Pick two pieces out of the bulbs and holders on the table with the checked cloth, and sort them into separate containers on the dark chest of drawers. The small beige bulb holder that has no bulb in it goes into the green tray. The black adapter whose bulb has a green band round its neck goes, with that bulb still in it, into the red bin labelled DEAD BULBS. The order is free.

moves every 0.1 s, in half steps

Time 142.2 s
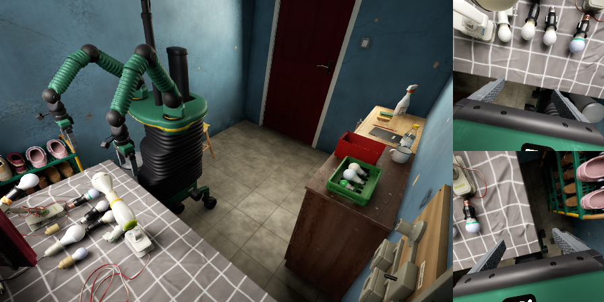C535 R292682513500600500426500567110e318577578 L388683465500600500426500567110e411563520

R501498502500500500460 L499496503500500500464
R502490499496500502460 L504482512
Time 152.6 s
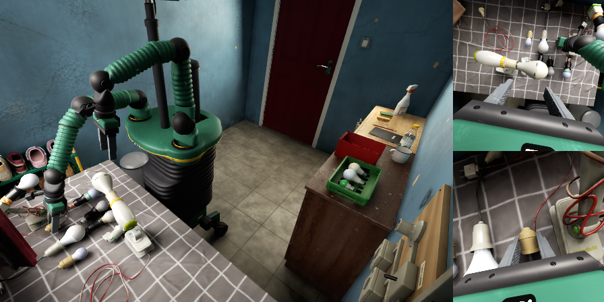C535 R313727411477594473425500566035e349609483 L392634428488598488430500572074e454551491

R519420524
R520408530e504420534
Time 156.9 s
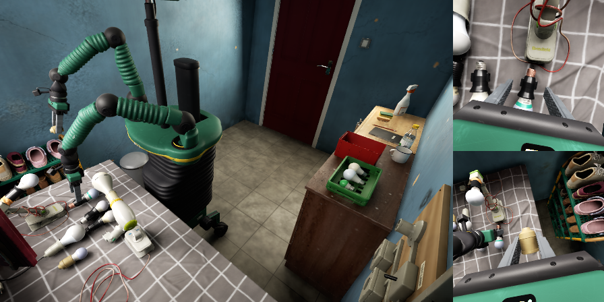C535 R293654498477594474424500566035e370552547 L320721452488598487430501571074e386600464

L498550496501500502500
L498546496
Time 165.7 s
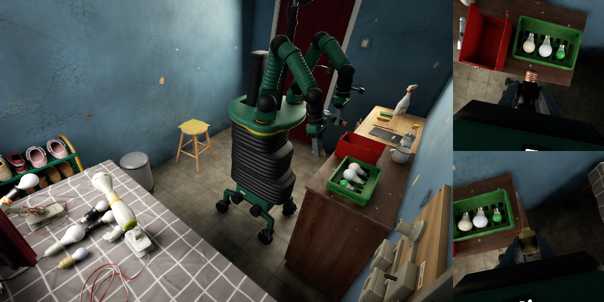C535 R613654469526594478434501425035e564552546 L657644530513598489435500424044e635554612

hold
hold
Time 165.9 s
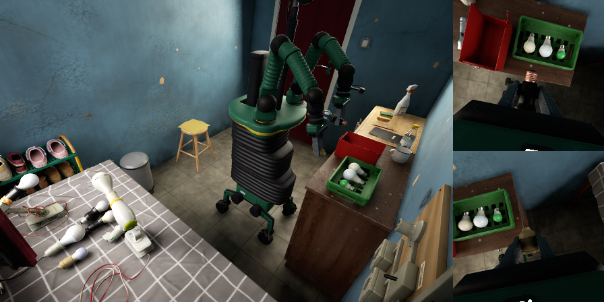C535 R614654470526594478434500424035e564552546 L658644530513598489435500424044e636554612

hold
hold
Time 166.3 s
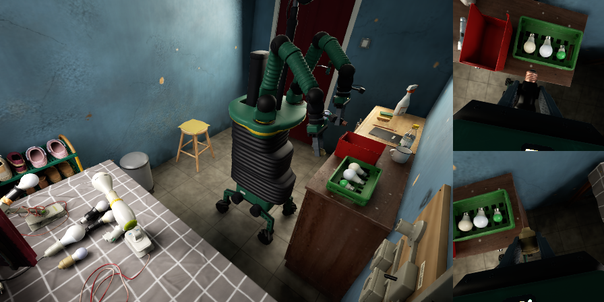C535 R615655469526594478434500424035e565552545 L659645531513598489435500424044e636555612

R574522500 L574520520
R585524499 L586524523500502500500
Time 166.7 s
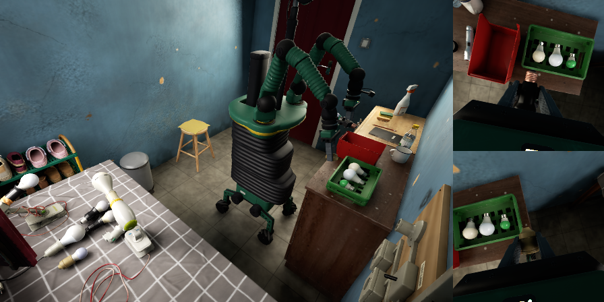C535 R633661469526594478434500424035e570555533 L677650535513599489434500425044e641556611

R597530499499498498500 L595526527
R597530499 L597526526
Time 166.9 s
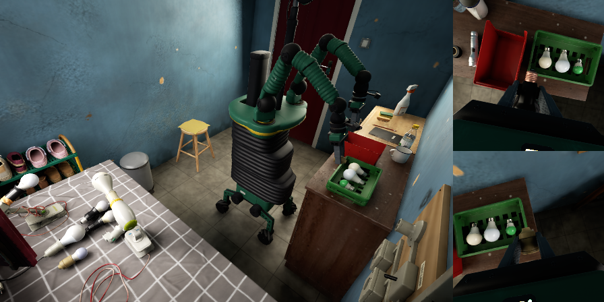C535 R643664468526594478435500424035e576558527 L687654538512599489434500425044e646557611

R597530499 L598526528499502498500
R598530498 L595526527
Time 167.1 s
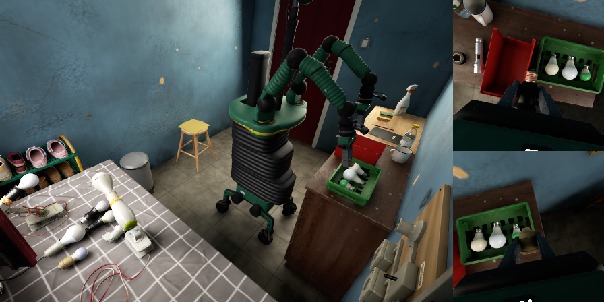C535 R654668468526594479435501424035e582562523 L698657540513599489433500425044e651559610

R597530499 L591534527
R597530499497500499500 L584542524
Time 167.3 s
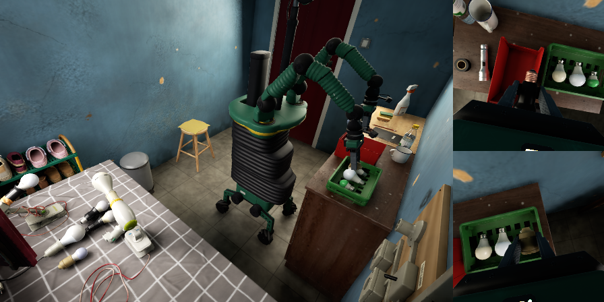C535 R664672467526594479435500424035e590567519 L708661543512599488433500426044e656562609

R591538498 L564552519500502500500
R580550497497498499500 L540560513
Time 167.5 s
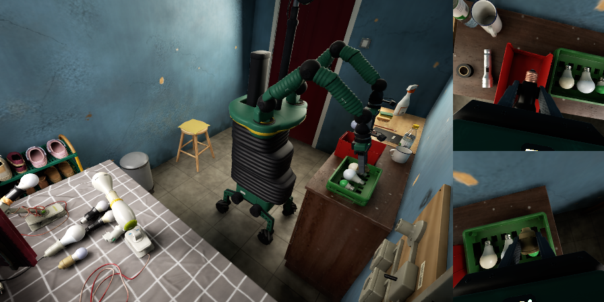C535 R674676467526594478435500424035e598573517 L715666545512599488433499426044e662565608

R558560499 L517556507499500498500
R533562499499500498500 L502544504
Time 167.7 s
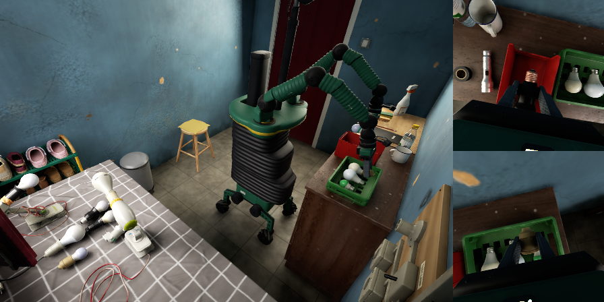C535 R682683467525594478436499423035e604579515 L718673546512599488433499426044e665568606

R512556501 L495522503
R500544500
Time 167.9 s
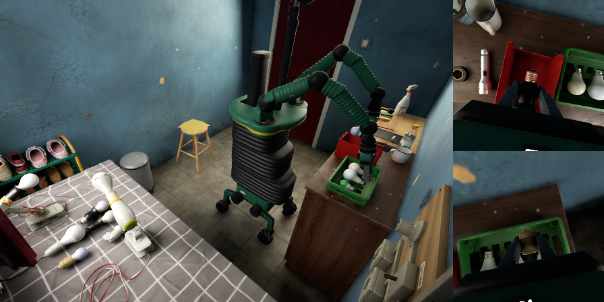C535 R684689467526594478436500424035e607583514 L718677546512599488433500426044e666569606

R496522500
R496506500
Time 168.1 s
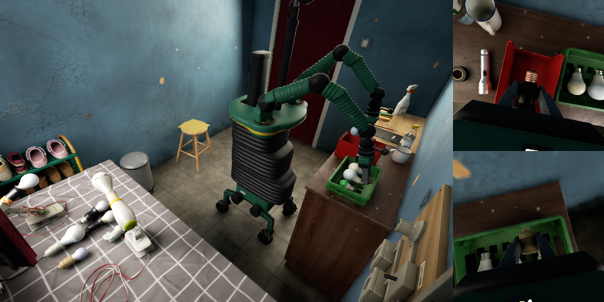C535 R684693467526594478436500424035e608585514 L718677546513598488433500426044e666568606

hold
hold
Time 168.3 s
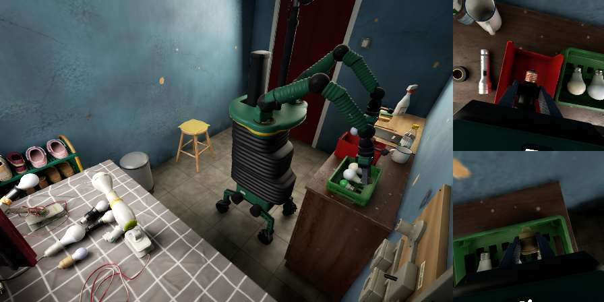C535 R683693467526594478436500424035e608585514 L718677546513598488433500426044e666568606

hold
R498496501
L497496499
R497496499
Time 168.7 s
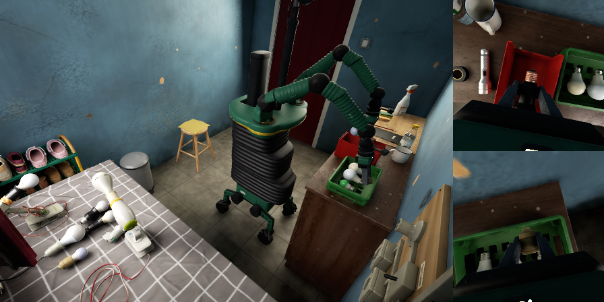C535 R683693467526594478436500424035e608585514 L718677545513598488433500426044e666568606

L496498500
hold
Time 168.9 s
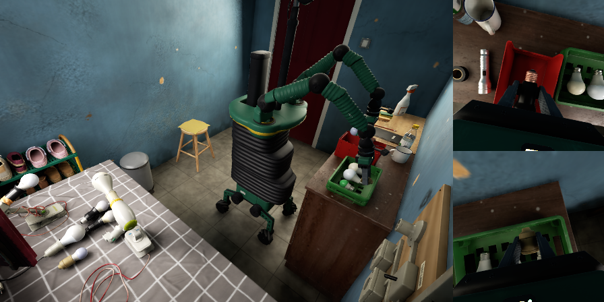C535 R683693467526594478436500423035e608585514 L717677545513598488433500426044e666569606

L498496501
hold
R497502504 L498510501
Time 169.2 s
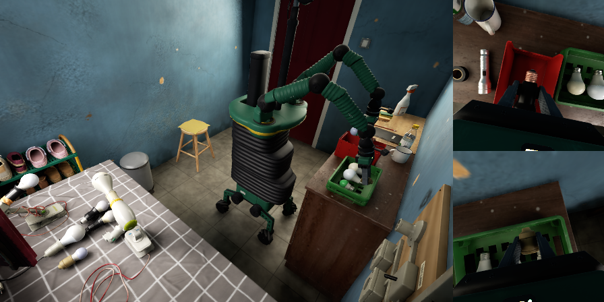C535 R683693467526594478436500424035e608585514 L718677545513598488433500426044e666569605

R499514503 L499536503
R499524503 L499556503
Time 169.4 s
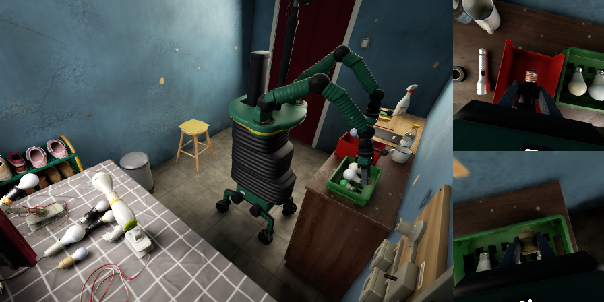C535 R683694467526594478436500424035e609586513 L718680546513599488433500426044e667570604

R501526502 L499562503
R499526503 L499562503
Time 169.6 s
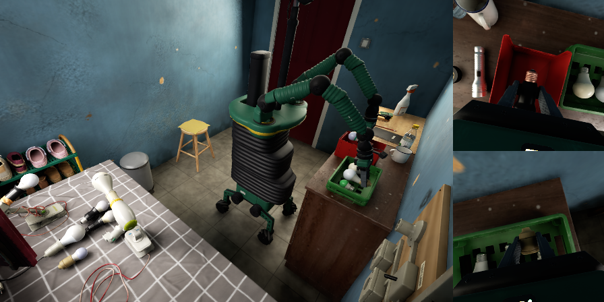C535 R684698467526594478436500424035e610587513 L718687546512599488433500426044e670573602

R499524503 L498562501
R499524503 L499562503
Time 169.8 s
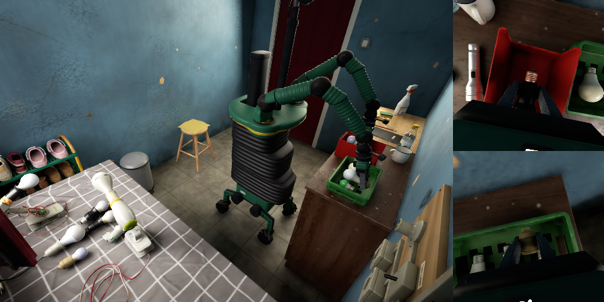C535 R684701467526594478436500423035e611589513 L718695546512599488433500426044e672576600

R499524503 L499562503
R497528504 L498558501
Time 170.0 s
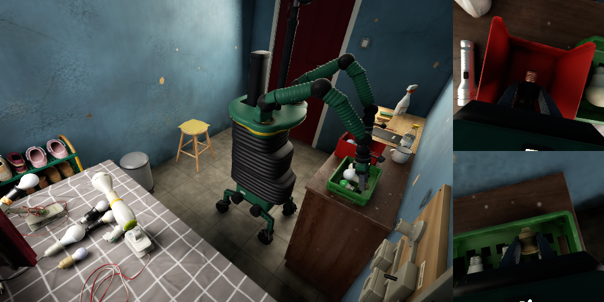C535 R684704467526594478436500423035e612591512 L718702546512599488433500426044e674579598

R499526503 L499552503
R499522503 L499542503e519530488
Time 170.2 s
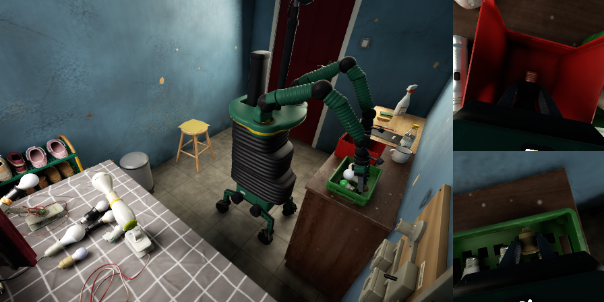C535 R684707467526594478436500424035e613593512 L718708546512599488433500426044e676583596

R499518503 L498528501e514524493
R499510503 L498516501
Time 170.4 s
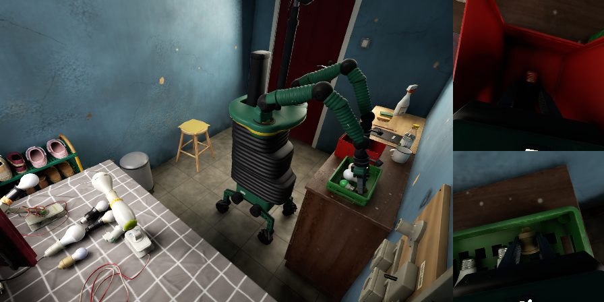C535 R684709467526594478436500424035e614594512 L718712546513599488433500426044e678585595

hold
hold
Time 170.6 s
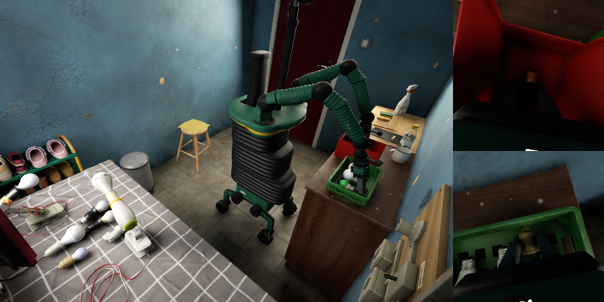C535 R684709467527594477436500424035e614594512 L718712546513598488433500426044e678586595

R496506502
hold
R500498500500500500500 L500498500
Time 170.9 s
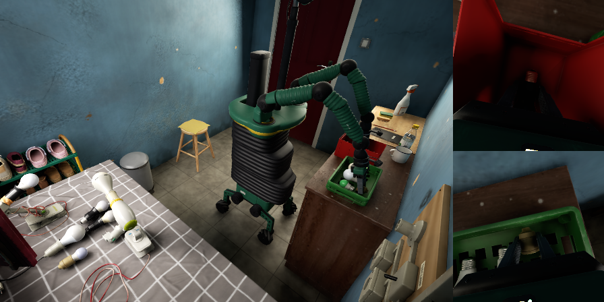C535 R684709467527594477436500424035e614594512 L718712546513598488433500426044e678586595

hold
hold
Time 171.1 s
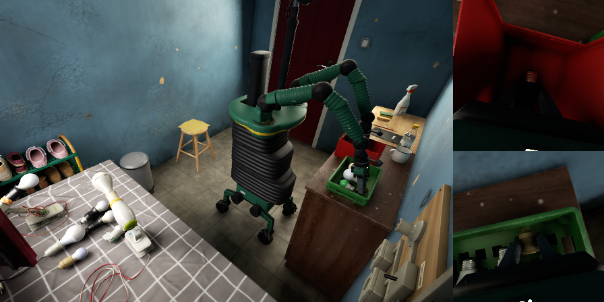C535 R684709467527594477436500424035e614594512 L718712546513598488433500426044e678586595

hold
R498496501 L498496501
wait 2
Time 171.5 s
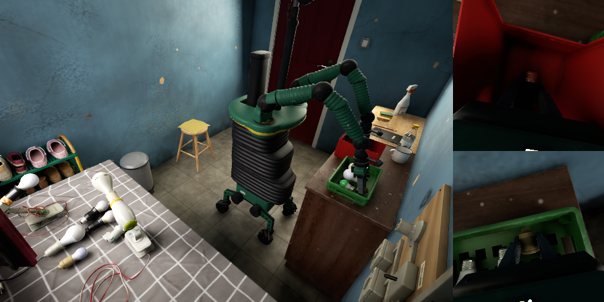C535 R684709467527594477436500424035e614594512 L718712546513598488433500426044e678586595

hold
hold
R498498501500500500517 L498498501500500500518
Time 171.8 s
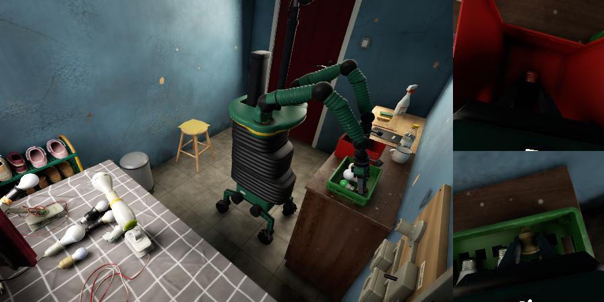C535 R684709467527594477436500424035e614594512 L718712546513598488433500426044e678586595

hold
hold
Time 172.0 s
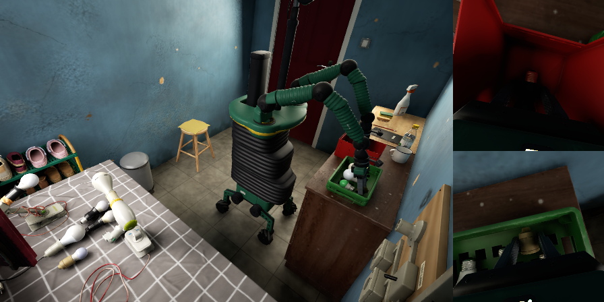C535 R684709467527594477436500424052e614594512 L718712546513598488433500426062e678586595

L498496501
R497488504 L499486503
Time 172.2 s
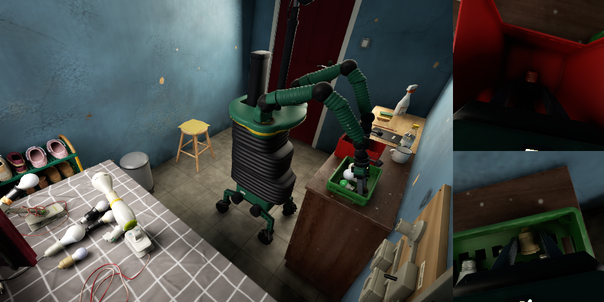C535 R684709467527594477436500424052e614594512 L718712546513599488433500426062e678586595

R496472505501500502500 L497470504
R496450505 L496450505
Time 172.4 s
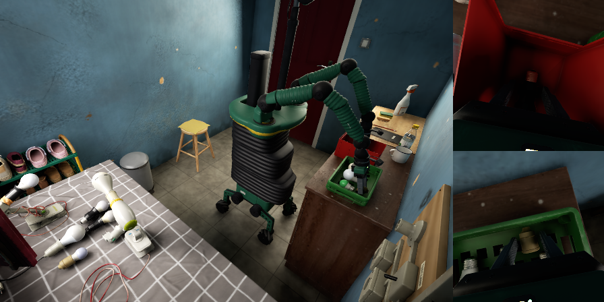C535 R684707468526594478436500424052e613593513 L718710546513599488433500426062e677584596

R496426502 L496430502
R490412507 L498412501
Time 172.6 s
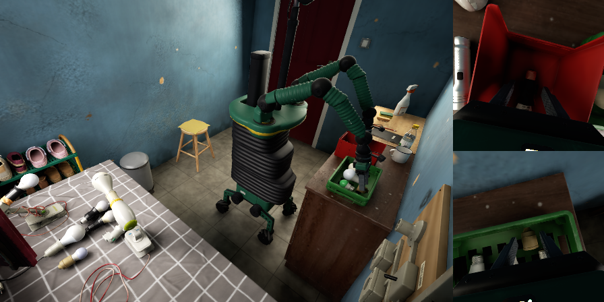C535 R684700468526594478436500423052e611588514 L718703546513598488433500426062e675580598

R481402515 L498400501
R467408528 L490396507
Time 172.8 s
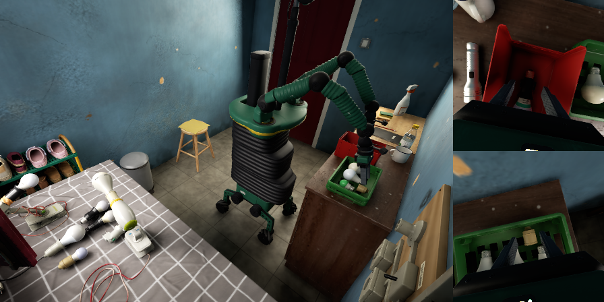C535 R682690469526594478436500424052e607582516 L718693546513598488433500426062e671575602

R453422540 L480396517
R447440546 L466408529
